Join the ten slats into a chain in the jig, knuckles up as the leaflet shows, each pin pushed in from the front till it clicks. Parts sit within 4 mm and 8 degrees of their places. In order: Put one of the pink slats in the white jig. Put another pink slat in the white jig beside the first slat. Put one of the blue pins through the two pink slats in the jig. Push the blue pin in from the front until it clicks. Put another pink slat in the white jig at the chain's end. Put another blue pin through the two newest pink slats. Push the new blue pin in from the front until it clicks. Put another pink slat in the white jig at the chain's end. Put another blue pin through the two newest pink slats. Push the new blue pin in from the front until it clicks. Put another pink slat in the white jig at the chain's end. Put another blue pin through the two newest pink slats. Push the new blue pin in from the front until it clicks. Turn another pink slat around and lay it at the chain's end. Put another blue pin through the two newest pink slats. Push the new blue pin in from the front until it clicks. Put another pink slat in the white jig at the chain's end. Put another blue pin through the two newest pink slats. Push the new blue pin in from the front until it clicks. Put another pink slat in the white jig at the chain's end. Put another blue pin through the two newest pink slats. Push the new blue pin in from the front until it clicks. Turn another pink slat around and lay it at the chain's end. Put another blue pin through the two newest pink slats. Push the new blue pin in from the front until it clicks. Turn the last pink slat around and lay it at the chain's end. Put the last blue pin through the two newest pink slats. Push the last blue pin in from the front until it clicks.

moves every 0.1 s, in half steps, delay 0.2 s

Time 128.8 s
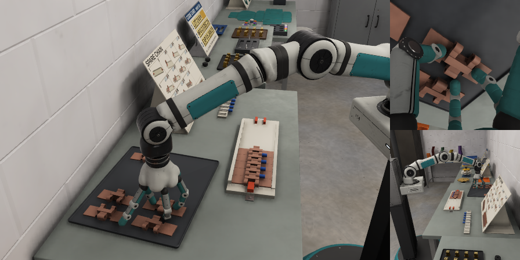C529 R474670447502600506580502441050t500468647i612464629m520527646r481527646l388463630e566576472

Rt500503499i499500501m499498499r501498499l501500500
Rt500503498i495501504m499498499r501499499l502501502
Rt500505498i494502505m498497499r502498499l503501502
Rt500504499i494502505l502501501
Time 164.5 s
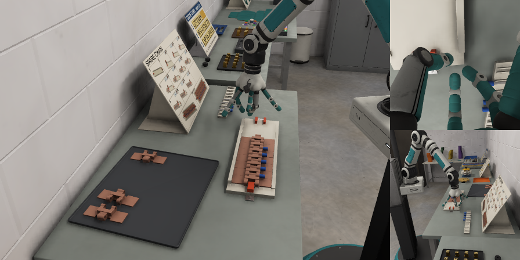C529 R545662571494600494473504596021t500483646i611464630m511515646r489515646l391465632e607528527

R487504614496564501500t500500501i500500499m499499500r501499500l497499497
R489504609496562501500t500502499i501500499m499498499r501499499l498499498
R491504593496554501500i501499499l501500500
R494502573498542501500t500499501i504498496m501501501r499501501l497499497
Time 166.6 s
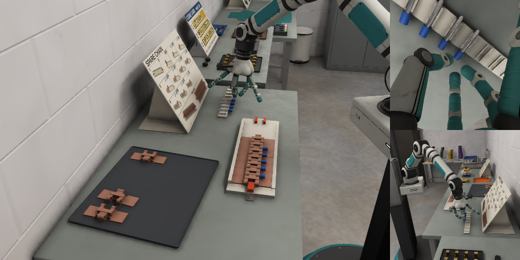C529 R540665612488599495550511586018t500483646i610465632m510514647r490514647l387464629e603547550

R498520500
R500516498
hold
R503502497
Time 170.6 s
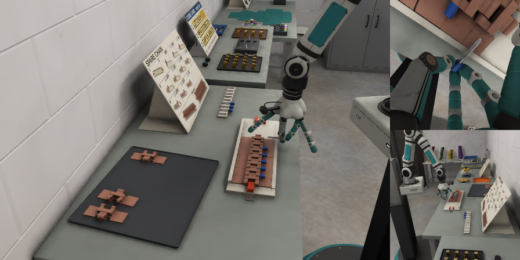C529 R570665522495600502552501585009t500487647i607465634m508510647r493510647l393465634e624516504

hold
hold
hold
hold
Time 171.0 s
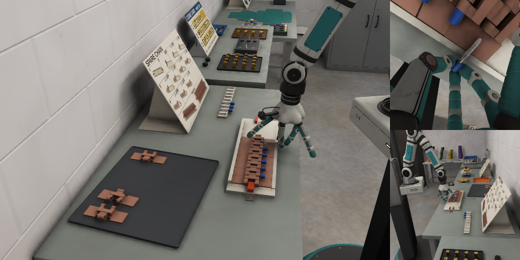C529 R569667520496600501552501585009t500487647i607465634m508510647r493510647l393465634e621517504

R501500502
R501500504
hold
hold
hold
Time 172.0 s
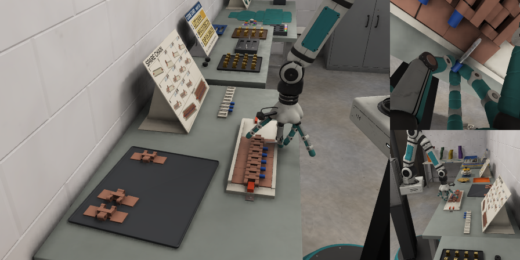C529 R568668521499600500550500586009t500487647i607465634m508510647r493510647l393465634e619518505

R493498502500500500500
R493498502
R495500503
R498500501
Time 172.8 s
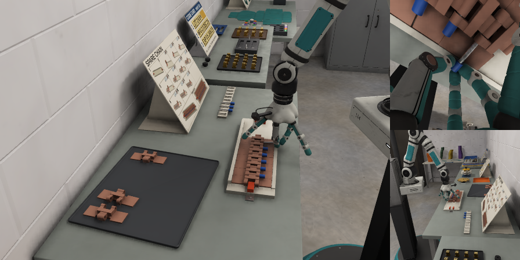C529 R566668521501600500550500587009t500487647i607465634m508510647r493510647l393465634e616518506

R493498502501500502500i499501501m497497498l501501501
R486498505501500504500i498501501r502497498l502501501
R480498505501500504500i498501502
R480500505501500504500i498500501l502501501
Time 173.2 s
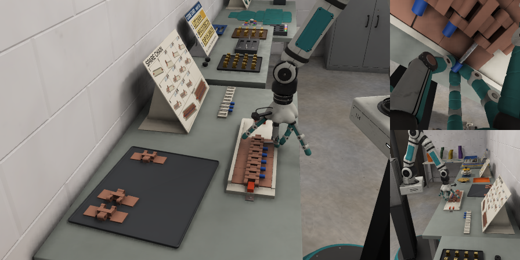C529 R565668522500600500550500587009t500487647i607465634m508510648r493509647l393465635e616519506

R483498504
R483498504m500498499r504498498
Rt500501500i501500499m501499500r503499499
R491498504t500499500i502500499m502500500r502499499l499500500
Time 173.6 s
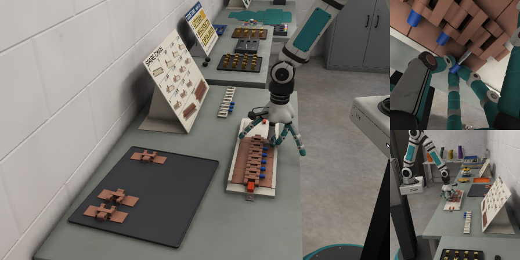C529 R562668522498600501550501587010t500487647i604466636m505511647r490510648l396466636e615519506

Rm502500500r502500499
Rt500499500m502501500r502500499
Rt500499500m502501500r502500499
Rt500497500m503503500r501502499
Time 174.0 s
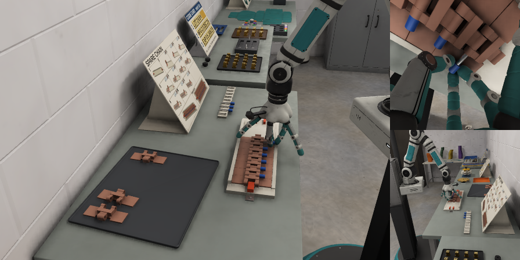C529 R560668522498600501550501587013t500486647i606466635m506511647r488511648l395466636e614519506

R500500502t500496499m503503500r501503498
Rr501503498
Rt500499500i501500500r500502499l499499499
R504498499500498500500i503499497m501501500r500501500l496498497
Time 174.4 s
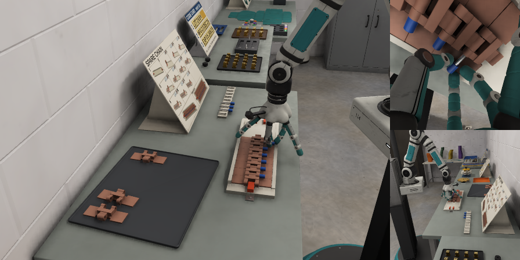C529 R560668523497600501550501587018t500482646i606466635m509514647r489514647l395466636e614519506

R517498498499486498500i505498496l494498495
R530498497499474496500i505498495m501500500l495498495
R531498506499468496500l497499497
R525498517500466498500i501500499l496499496
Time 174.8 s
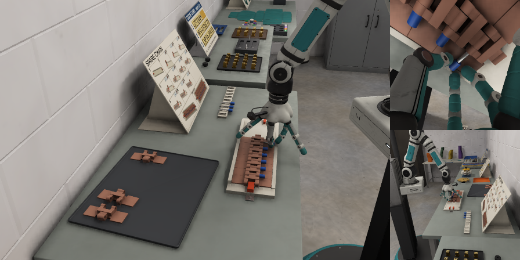C529 R562668522499600500544501590021t500482647i610464632m510515647r489515646l390464632e615519506

R513498520500474500500l496499496
R504500517500484500500i502499498
R491500512i504499496
R479500509
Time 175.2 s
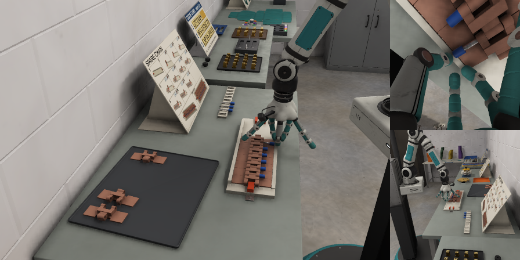C529 R566667525500600500524500597020t500482647i609465632m510515647r489515646l391465633e617518507

R473498508
R471498507
R471498507
R478500505
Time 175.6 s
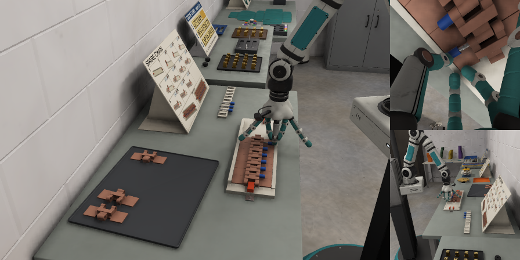C529 R563668527500600500522500598020t500482646i610465632m510515647r489515646l391465633e615519508

R484498504
R493498502
R504498501t500499500
R511496499
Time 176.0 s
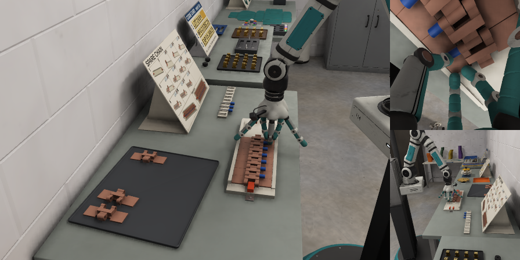C529 R560668527500600500522500598020t500483646i610465632m510515647r489515646l391465633e613520509

R513492497
R511488499
R506490500
R504496499
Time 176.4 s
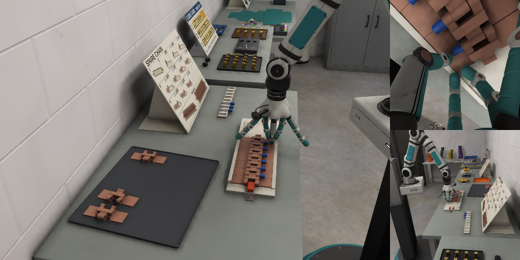C529 R561667527500600500522500598021t500482646i610465632m510515647r489515646l391465633e615520508

hold
Rr501500500
R502496500
R502484500
R502472500
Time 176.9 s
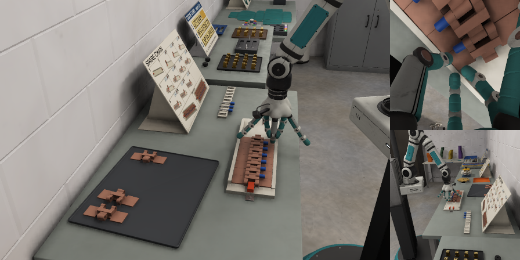C529 R562666527500600500522500597021t500482646i610465632m510515647r489515646l391465633e616519508

R502466500
R502468500
R501480502
R501492502
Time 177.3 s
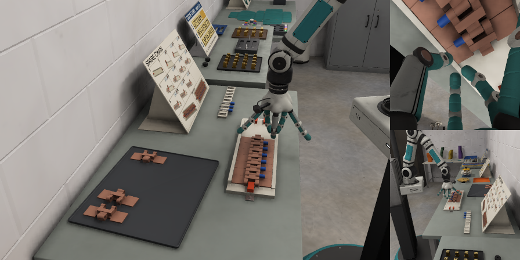C529 R562660527500600500522500597020t500482646i610465632m510515647r489515646l391465633e620517506

hold
hold
B502503500
B508510500
B517521500
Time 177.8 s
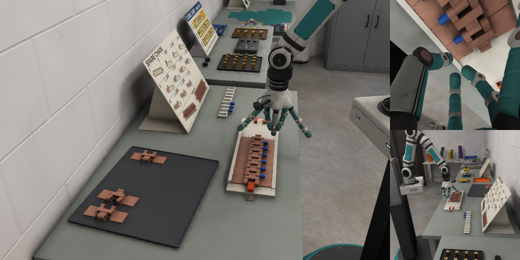C529 R562659527500600500522500597020t500482646i610465632m510515647r489515646l391465633e622517505

B525532500
B532541500
B536546500
B538548500
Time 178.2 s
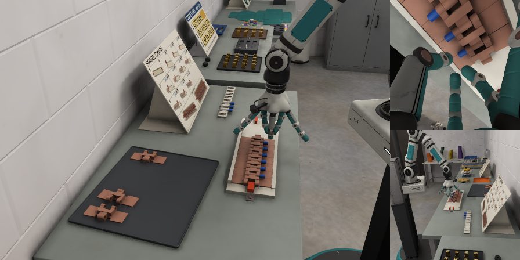C529 R557659519500600500522500597020t500482646i610465632m510515647r489515646l391465633e617517497

B538547500
B535544500
B530538500
B523530500
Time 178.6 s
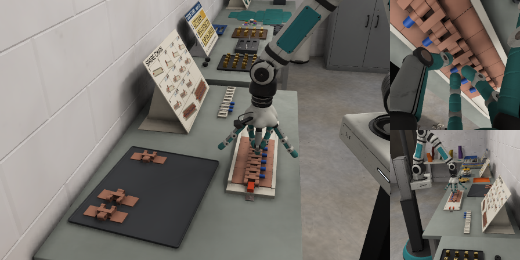C529 R543659496500600500522500597020t500482646i610465632m510515647r489515646l391465633e603517475

B515519500
R503498505 B507508500
hold
hold
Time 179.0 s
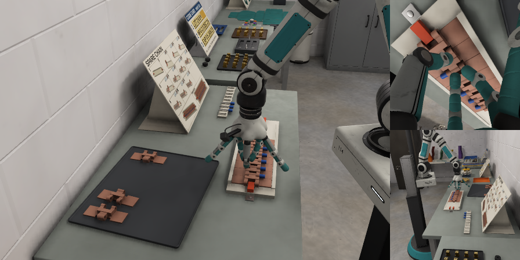C529 R534659482500600500522500597020t500482646i610465632m510515647r489515646l391465633e594516461

hold
hold
hold
hold
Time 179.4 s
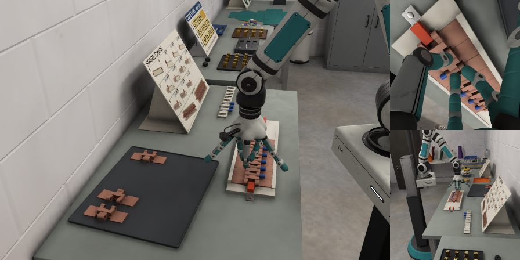C529 R534659482500600500522500597020t500482646i610465632m510515647r489515646l391465633e594517461

hold
R488500499500496500500t500498500m502502500r499501500
R472500495500490500500t500494500m504505500r496504500
R447500489498482500500t500491500m505507500r495507500
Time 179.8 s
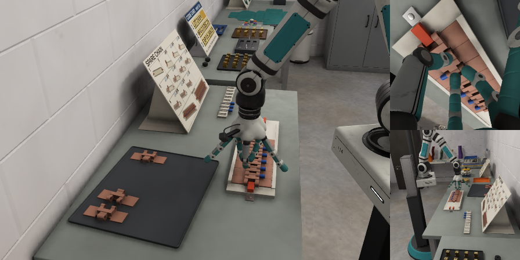C529 R533659482500600500522500597020t500482646i610465632m510515647r489515646l391465633e593517460

R426500483498474501500t500490500m506509500r493509500
R402502479498466501500t500489500m507509500r493510500
R386502477498460501500m505507500
R380502476498456501500
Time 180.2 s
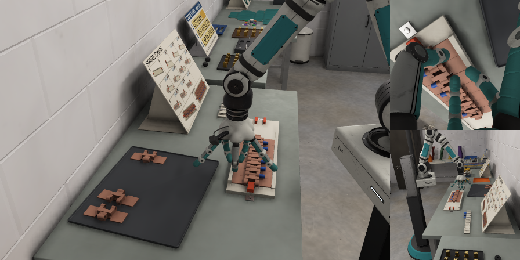C529 R523659480500600499510501600037t500473646i610465632m515521647r485521646l391465633e586519461

R380500476497456503500
R380500476497458503500m501501500
R378500475497458503500
R378502475499458504500
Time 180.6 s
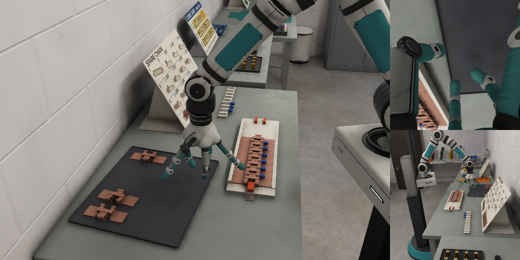C529 R497660474500600498479502598053t500465646i610465632m520528647r480528646l391465633e571527461

R380502476499458506500
R381500474497456505500
R383500474497458503500
R396502478499464504500
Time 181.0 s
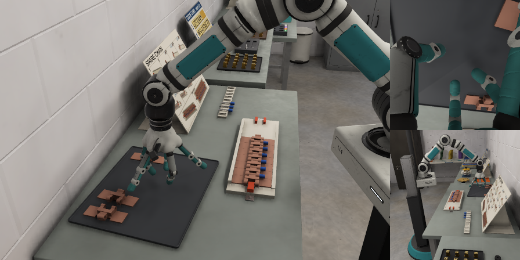C529 R471660469499600496449503586053t500465646i610465632m521528647r480528646l391465633e555540460

R414500482499470506500
R441498489499478506500
R465498493499486504500
R482498497500494502500
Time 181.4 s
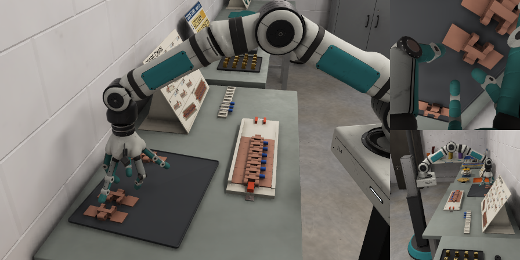C529 R446661464499600494426503567053t500465646i610465632m521528647r480528646l391465633e541560458

hold
hold
hold
R502508500
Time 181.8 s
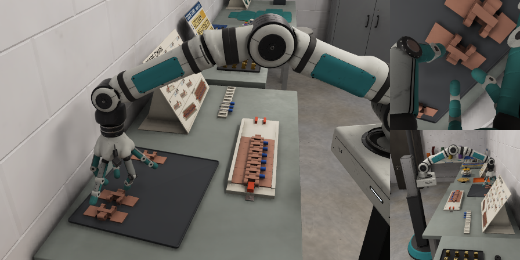C529 R443661463498600494423503564053t500465646i610465632m521528647r480528646l391465633e539563458

R502518500
R500528498
R500532498
R502530500
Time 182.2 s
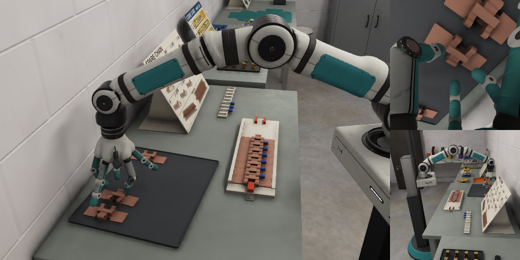C529 R443663463498600494423502564053t500465646i610465632m521528647r480528646l391465633e539564458

R502522500
R502510500
R502502500
hold
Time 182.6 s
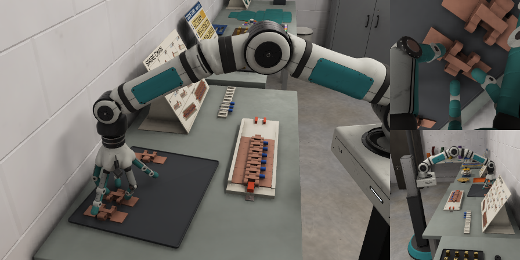C529 R443669463498600494423502564053t500465646i610465632m521528647r480528646l391465633e538567458

Rt500503500m498497500r501498500
Rt500504500m497496500r502497500
Rt500504500m497496500
Rt500504500m497496500r502497500
Rt500504500r502497500
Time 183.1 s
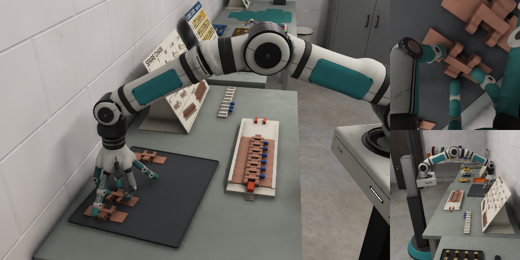C529 R443670463498600494423502564049t500468646i610465632m519526647r481527646l391465633e537567458

Rr502497500
Rt500502499i502499497m498498499r501499500l497499497
Ri500499500m498497498l499500499
Rt500504498i499500501m497496498r501499499l501500500
